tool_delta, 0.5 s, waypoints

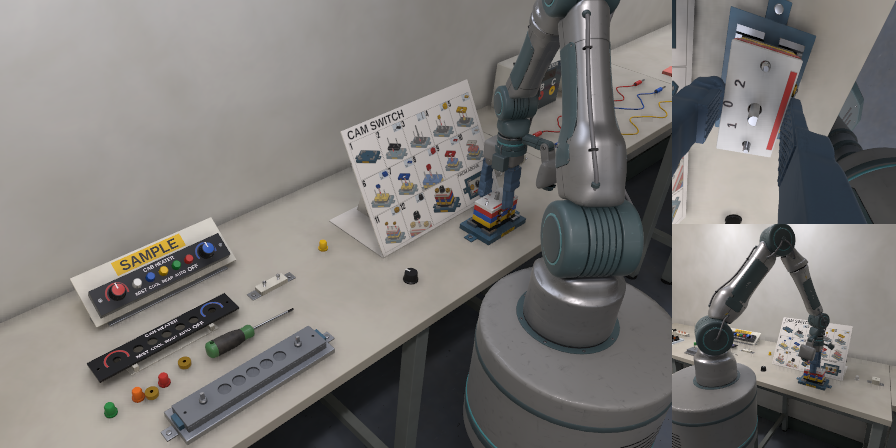R 396 873 1278, 5 100 -6, 64 -8 -76, 51. Base. Camera 956, 0 59 81, 100 0 0

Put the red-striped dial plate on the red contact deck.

R500501501500500500515 B500500500
